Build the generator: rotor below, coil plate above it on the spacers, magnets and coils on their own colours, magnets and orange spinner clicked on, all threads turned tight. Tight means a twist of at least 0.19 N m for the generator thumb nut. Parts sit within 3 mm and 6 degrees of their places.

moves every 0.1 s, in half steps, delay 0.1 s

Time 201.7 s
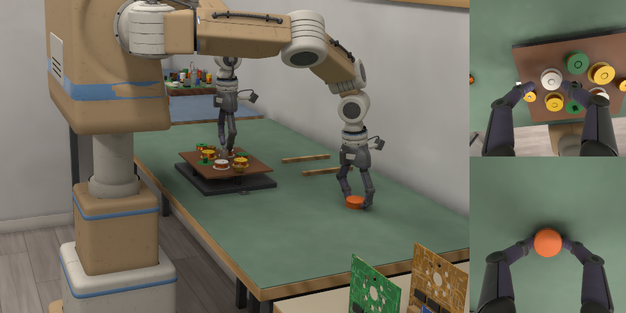C517 R578635596512599506547500412040t500472645i500528646e534536560 L497617662502600501530500405044t500531646i500470647e473522706

L461506597501510494500
L460514599501510494500
L461516597502510492500
L462516595504508493500
L460516594503508495500e433506569
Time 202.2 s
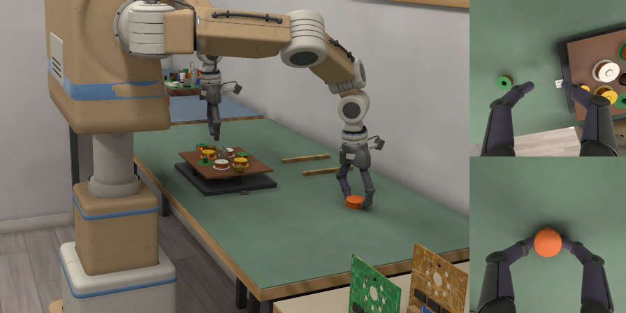C517 R578635597512599506547500412040t500472645i500528646e534536560 L488620688509600501521499402046t500531646i500469647e458523730

L463518589501510494500
L467522580502510492500
L475526557
L487522529
L495512509
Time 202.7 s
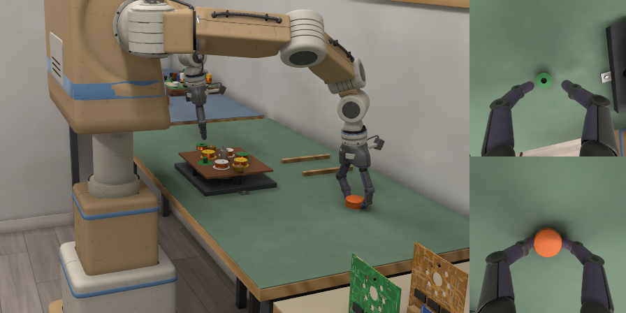C517 R578635597512599506547500412040t500472645i500528646e534536560 L480626708514599501514499401046t500531646i500469647e442527742

hold
hold
hold
hold
hold
L500496496
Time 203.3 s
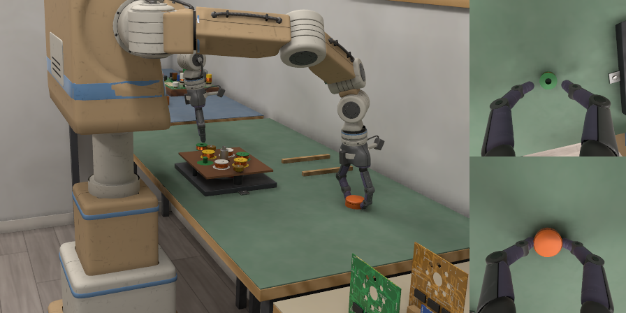C517 R578635597512599506547500412040t500472645i500528646e534536560 L480628709514599502514500401046t500531646i500469647e442528742

hold
hold
hold
L498512499
L498526499t500496501i500505500
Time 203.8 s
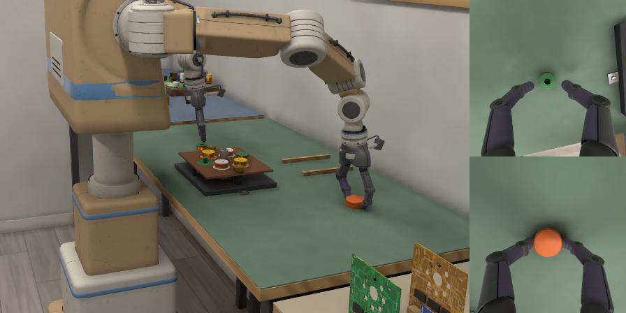C517 R578635597512599506547500412040t500472645i500528646e534536560 L480629708514599502514500401046t500531646i500469647e442528742

L496532498
L496530498t500496500i500505500
L496518498t500494500i500505500
Lt500494500i500505500
Li500505500
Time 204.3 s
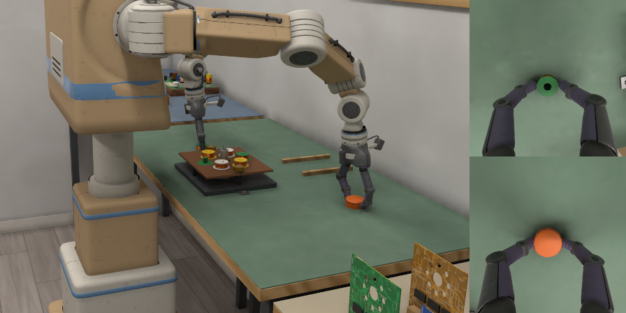C517 R578635597512599506547500412040t500472645i500528646e534536560 L480635708514599502514500401034t500525646i500475647e443533742

Lt500498499i500504499
Lt500493497i500512496
Lt500488495i500519493
Lt500487495i500520493
Lt500487496
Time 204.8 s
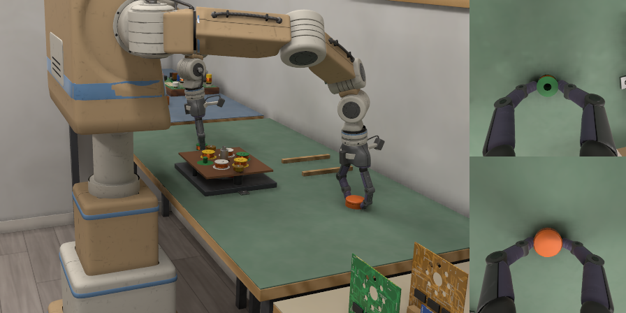C517 R578635597512599506547500412040t500472645i500528646e534536560 L480635708514599502514500401030t500523646i500476646e443533742

L498494499
L499482497
L500466491
L500448473500504500500
L502438454500512500500
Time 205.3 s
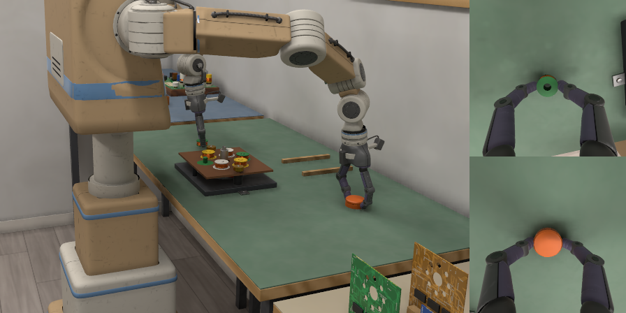C517 R578635597512599506547500412040t500472645i500528646e534536560 L480628706515599501513499401030t500523646i500476646e444529741

L503450434502522501500e545462465
L503464420502532501500e554470456
L505474408500538500500e559482447
L506480397499538502500e565486435
L506482397499536502500
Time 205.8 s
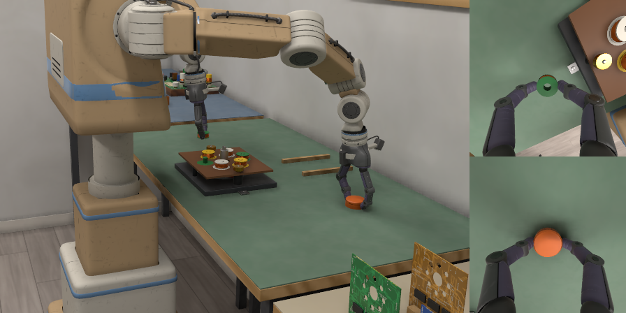C517 R578635597512599506547500412040t500472645i500528646e534536560 L482619684514599498484500401030t500523646i500476646e459521728

L507482395500538500500
L508482394498538499500
L506484397498536499500
L505484399498536499500
L504484405500536500500
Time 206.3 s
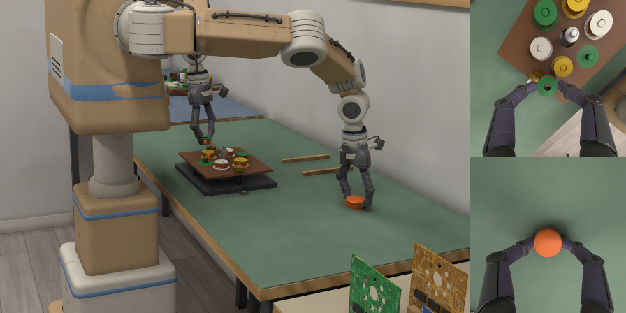C517 R578635597512599506547500412040t500472645i500528646e534536560 L484615655513599493451500413030t500523646i500476646e473519706

L504488419500534500500
L502492431498532499500
Rt500534486i500449469 L501496451498520499500
L500500466
L499500481
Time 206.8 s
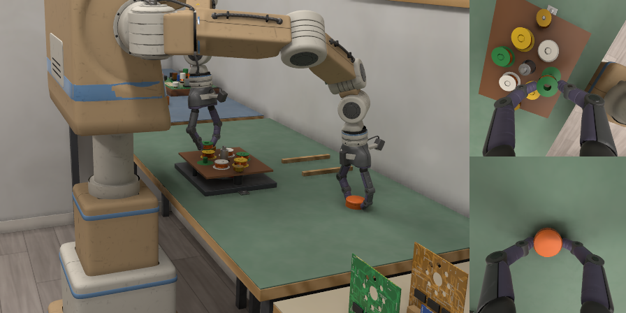C517 R578635597512599506547500412040t500472645i500528646e534536560 L486614638511599491433500426030t500523646i500476646e477520691

hold
hold
hold
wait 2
L496498503
L495498504
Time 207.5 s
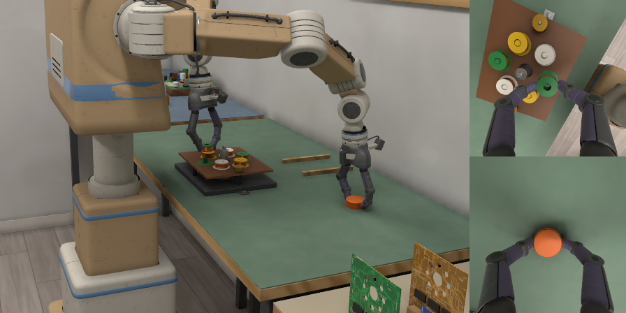C517 R578635597512599506547500412040t500471645i500528646e534536560 L486615638511599490434500425030t500523646i500476646e477520691

hold
hold
hold
L496506500
L496514500
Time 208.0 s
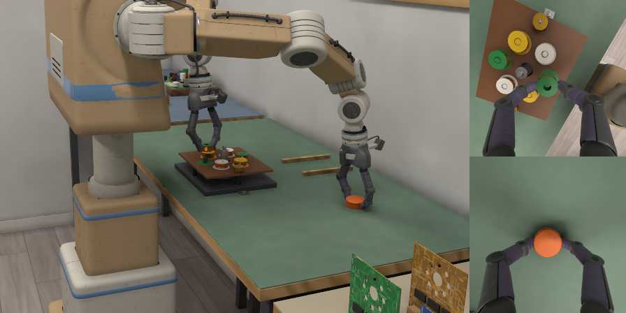C517 R578635597512599506547500412040t500471645i500528646e534536560 L486615638511599490434500425030t500523646i500476646e477520691

L496516500
L493516501
L495514502
L497512501
L497512501
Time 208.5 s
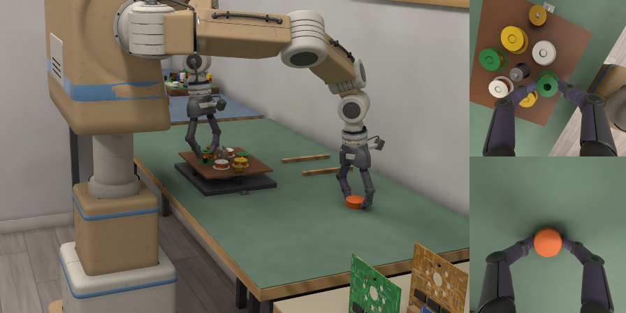C517 R578635597512599506547500412040t500471645i500528646e534536560 L485620638511599490434500425030t500523646i500476646e478524691

L497514501
L497514501
L496512500e501504498
L495506502
hold
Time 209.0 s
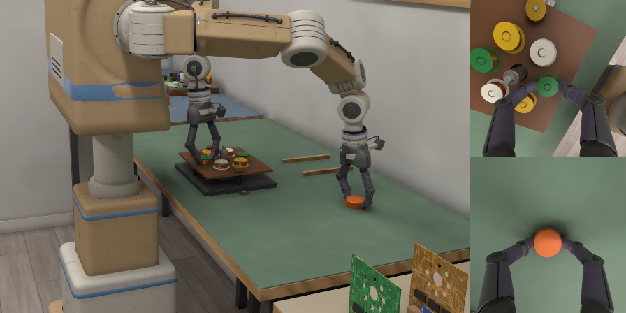C517 R578635597512599506547500412040t500471645i500528646e534536560 L485624638511599490434500425030t500523646i500476646e478526690

hold
L497500501t500494498i500510497
Lt500499500i500501500
L497498501t500502500i500498500
L497496501t500504500i500496500
hold
L496494503
L495482504t500502500
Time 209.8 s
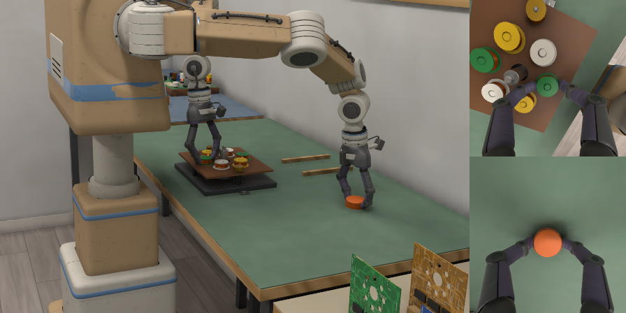C517 R578635597512599506547500412040t500471645i500528646e534536560 L485623638511599490434500425037t500527646i500473646e478525690

L495470513t500502500i500499500
L493464539501498503500
L490462567503494504500
L489468587504492505500
L487478599503492506500
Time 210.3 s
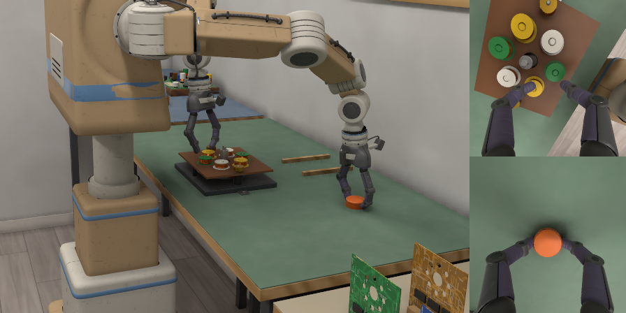C517 R578635597512599506547500412040t500471645i500528646e534536560 L484615648510599492436500423041t500529646i500472646e474518702

L486484601503494506500
L487486599504494505500
L486486601504492505500
L486484601506492505500
L487484599506492505500e444484561
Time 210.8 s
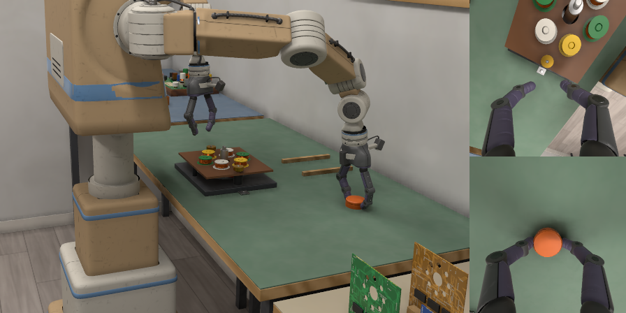C517 R578635597512599506547500412040t500471645i500528646e534536560 L480611676505600495441499419041t500529646i500472646e460515725

L486486596504492505500e442488555
L488488593504492505500e444492547
L488492588505492507500
L491500561
L496506534
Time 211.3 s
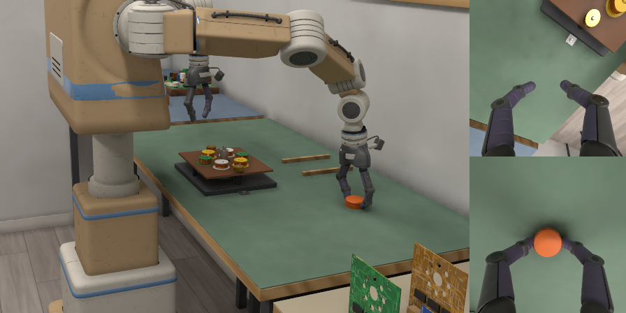C517 R578635597512599506547500412040t500471645i500528646e534536560 L477609701500600499447499415041t500529646i500472646e445513737

L497506514
hold
hold
hold
hold
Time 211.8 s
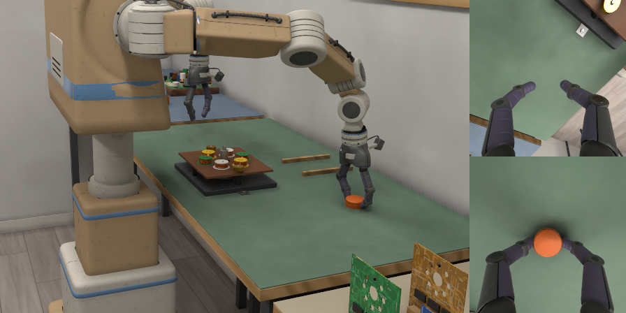C517 R578635597512599506547500412040t500471645i500528646e534536560 L477610704500600499447499415041t500529646i500472646e444514738

hold
L499496497
L500496496
hold
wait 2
R493482501
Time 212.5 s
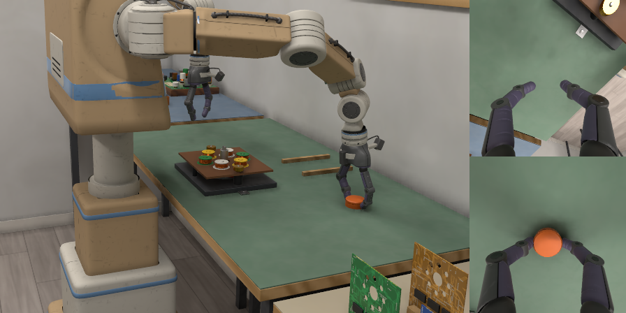C517 R578635597512599506547500412040t500471645i500528646e534536560 L477610704500600499447500415041t500529646i500472646e445514738

R483468507500498500500
R460460520500490500500
R435458534500482500500
R419460543500476500500
R412466549500474500500
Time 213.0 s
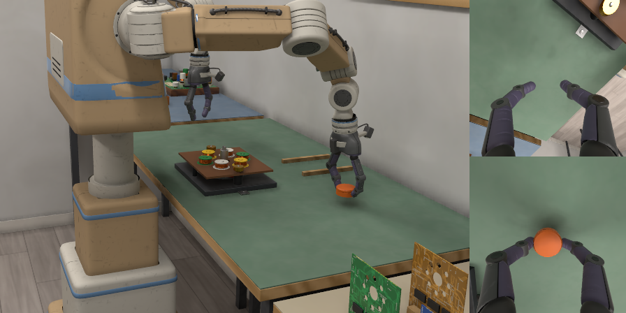C517 R568627603512599508556500417040t500471645i500528646e534528557 L477610704500600499447500415041t500529646i500472646e445514738

R408470551499474502500
R405472552501474503500
R408474551501474503500
R408474551500474500500
R408472551500476500500
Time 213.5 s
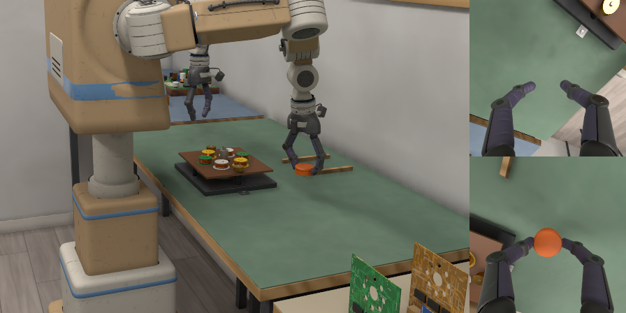C517 R546620615510599510572500431040t500471645i500528646e533523561 L477610704500600499447500415041t500529646i500472646e445514738

R409474550499476502500e484478553
R410474548499474502500
R408472551499474502500
R408474551499474502500
R411474550502474501500
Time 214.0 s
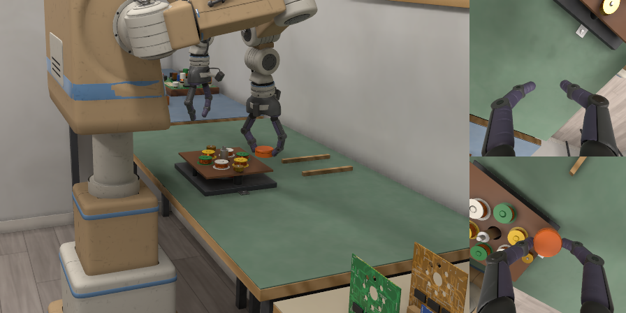C517 R521613629507599511587499450040t500471645i500528646e528517576 L477610704500600499447500415041t500529646i500472646e445514738

R415476546502472501500
R422480541500474500500
R444488530500484500500
R463496519
R483500507
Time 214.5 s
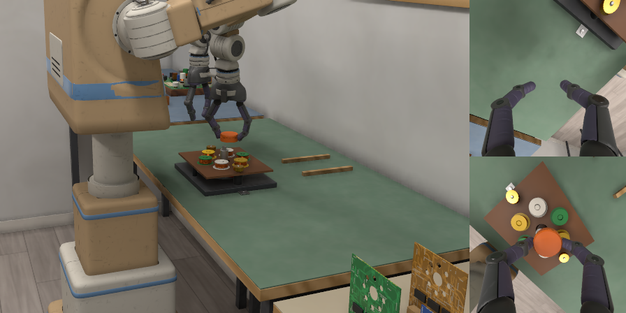C517 R500608642505599513596499471040t500471645i500528646e519514591 L477610704500600499447500415041t500529646i500472646e445514737

R494498499
R499496497502500501500
hold
R497500496
R497506496
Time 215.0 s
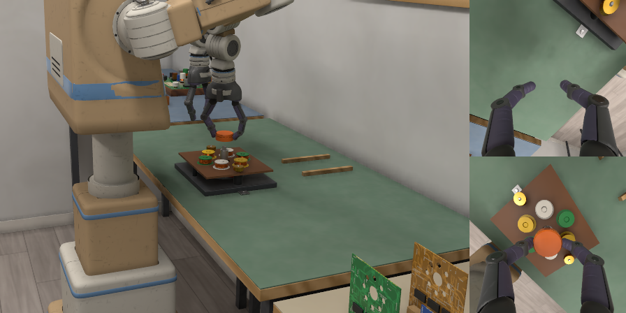C517 R498609643504599513596500471040t500471645i500528646e519515592 L477610704500600499447500415041t500529646i500472646e445514737

R498510499
R500512500
R498514499
R499514497
R499512497
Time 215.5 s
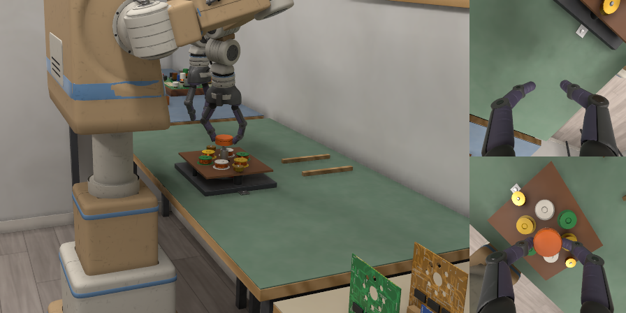C517 R498612643504599513596500471040t500471645i500528646e519518593 L477610704500600499447500415041t500529646i500472646e445514737

R499510497
R499512497
R499512497
R499512497
R497514496
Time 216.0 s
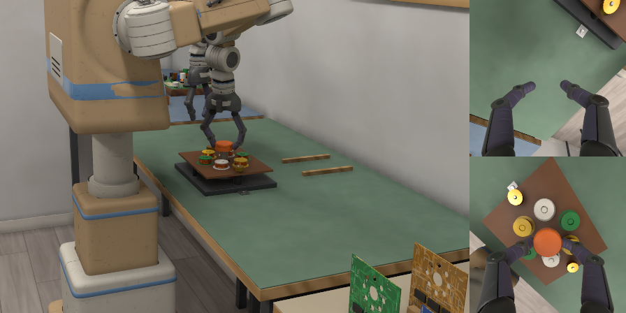C517 R498616643504599513596500471040t500471645i500528645e519520594 L477610704500600499447500415041t500529646i500472646e445513737

R497518496
Rt500536484i500451473
hold
R497504496
R497496496
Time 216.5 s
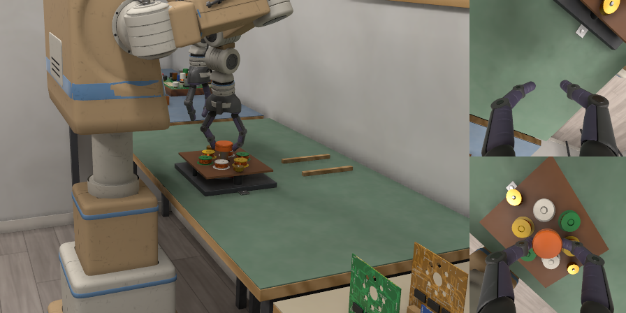C517 R498617643504599514596500471039t500471645i500527644e519520594 L477610704500600499447500415041t500529646i500472646e445514737

R497490496
R497484496
R497486496
hold
hold
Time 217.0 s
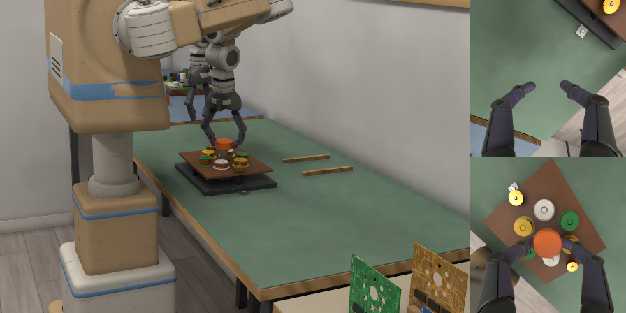C517 R498614643504599513596500471039t500472645i500527645e519519594 L477610704500600499447500415041t500529646i500472646e445513737

R499488497
R499480497
R499476497
R499480497
R499494497
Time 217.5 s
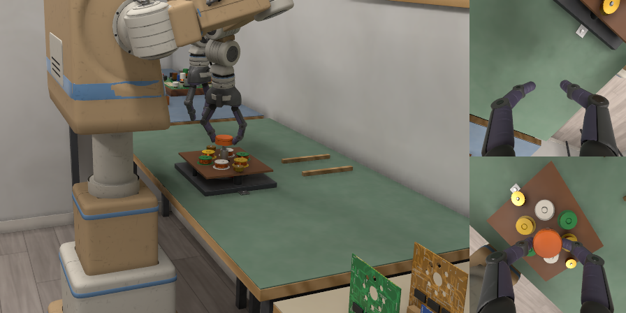C517 R498611643504599513596500471039t500472645i500527645e519516593 L477610704500600499447500415041t500529646i500472646e445513737

R499510497
R499516497
R499512497
R497510496
R497510496
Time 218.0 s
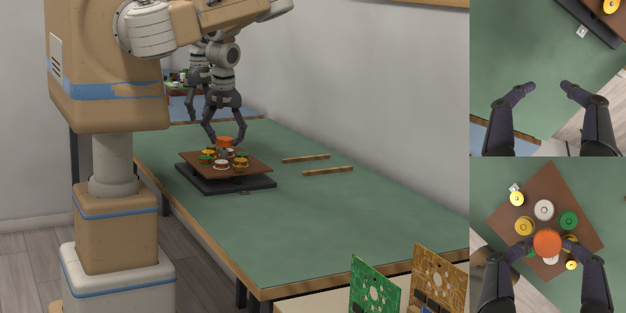C517 R498614643504599513596500471039t500472645i500527645e519519594 L477610704500600499447500415041t500529646i500472646e445513737

R499510497
R499510497
R499510497
R497510496
R497514496
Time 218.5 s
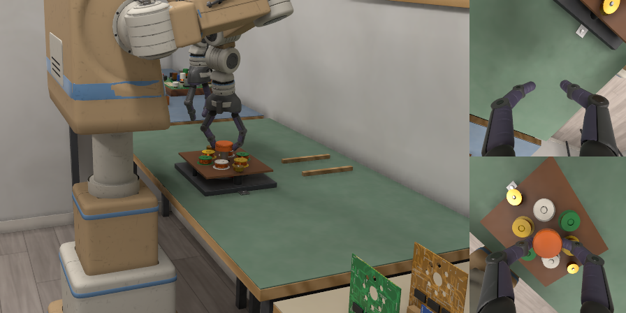C517 R498616643504599513596500471039t500472645i500527645e519521594 L477610704500600499447500415041t500529646i500472646e445513737

R499518497
hold
hold
R497504496
R497496496
